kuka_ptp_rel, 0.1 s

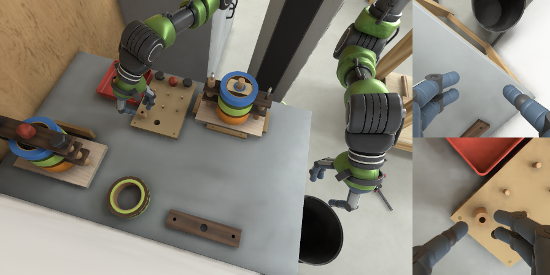R joints -3 13 91 -14 -69 -158, 601 -216 894, -4 1 -100, -95 31 5, 31, tips 0 -25 146, 12 23 146, -12 23 147. L joints 10 2 113 -27 -79 -138, 523 348 960, 12 2 -99, 59 81 8, 52, tips 0 35 145, 12 -34 146, -12 -34 147. Torso joints 693. Base. Camera 820 149 1521, -38 -20 -91, -58 82 6

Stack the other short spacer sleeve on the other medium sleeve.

R: PTP_REL {A1 -0.03, A2 -0.06, A3 -0.93, A4 -0.13, A5 0.95, A6 0.30}
R: GRIP(30.8)
L: GRIP(52.8)
